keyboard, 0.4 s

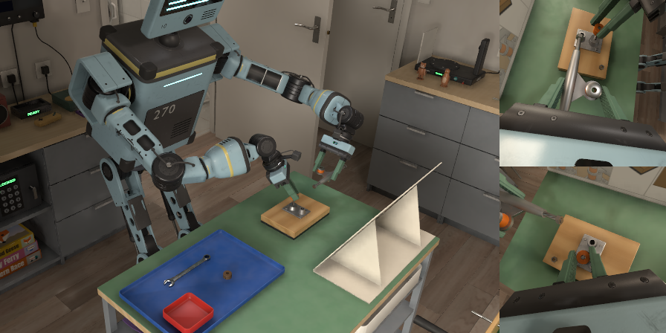R 192 970 1479, 56 82 -5, -9 0 -100, 24. L 302 946 1584, -38 82 -43, -76 -1 65, 65. Base. Camera 1862, 2 51 86, 100 -4 0

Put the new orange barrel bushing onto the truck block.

R> f10 x11 L> x11
